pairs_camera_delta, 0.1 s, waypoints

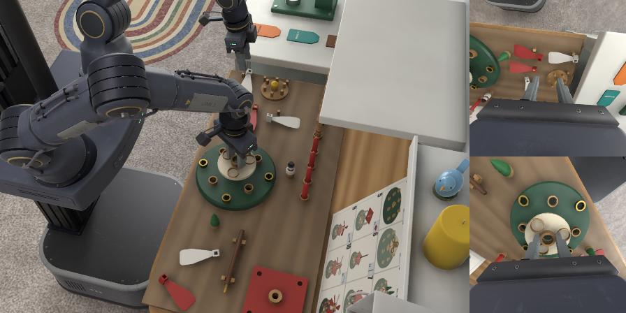R 4 5 1248, 3 59 81, -64 -61 47, 31. L 28 -268 1369, 16 61 78, 25 -79 56, 36. Base. Camera 1106, -3 -59 -81

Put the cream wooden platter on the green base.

R: position x=-5 y=+1 z=+9 rotation rx=+0.1 ry=-0.7 rz=-0.6 grip=-6 | L: position x=+1 y=+1 z=+1 | base forward=+0 left=-1 turn_left=-0.1
